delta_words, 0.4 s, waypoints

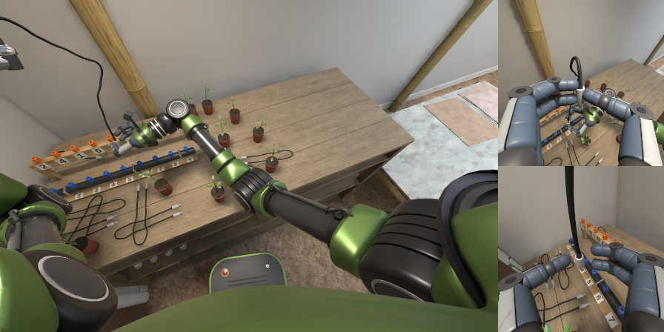R -438 494 385, -97 26 -1, 2 14 99, 26, tips 0 -22 129, 12 21 131, -12 21 131. L -392 173 325, 20 34 92, 97 6 -23, 5, tips 0 10 127, 12 -11 130, -12 -12 130. Base. Camera 1608, 0 86 51, 100 0 0

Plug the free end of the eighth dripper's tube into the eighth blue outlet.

R down 1 near 2 tipleft 1 close 16t500508501i500491500m500491500 L right 0 close 5t500493496i500506497m500506497 B500500500
